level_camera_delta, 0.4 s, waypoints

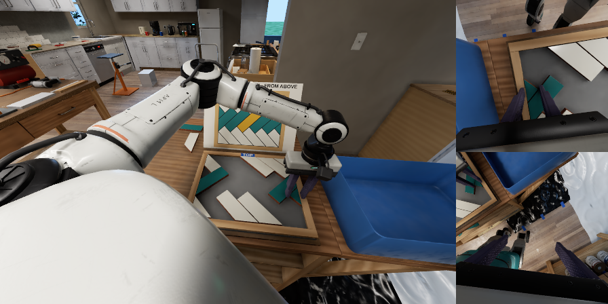R 320 185 -83, 0 100 0, 70 0 -72, 128. L 226 447 291, 0 100 0, -99 0 11, 39. Base. Head 46 42. Camera 494, 0 67 74, 100 0 0

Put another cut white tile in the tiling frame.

L475480505500482500500 B500500500 E498500
